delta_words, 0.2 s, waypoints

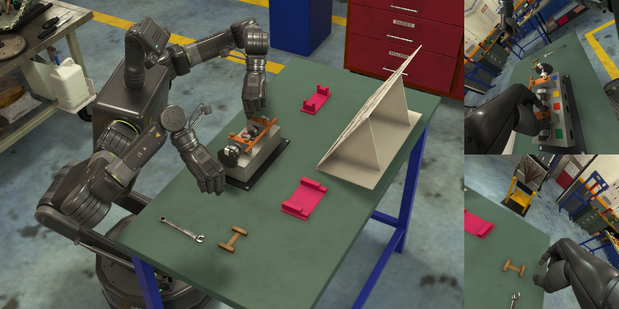R -128 1067 1064, 0 100 0, 73 0 -68, 10, tips 15 29 125, 15 65 126, 6 44 74, -10 40 66, -21 39 59. L -22 1128 1455, 0 100 1, 16 -1 99, 4, tips 15 -33 124, 16 -61 125, 7 -44 63, -10 -43 56, -22 -42 51. Camera 2119, -5 67 74, 100 7 0

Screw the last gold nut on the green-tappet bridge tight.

R right 0t500499500i500500500m500500500r500500500l501500499 L right 0 ccw 27 open 3t501502500i500498500m500500500r500500500l500500500
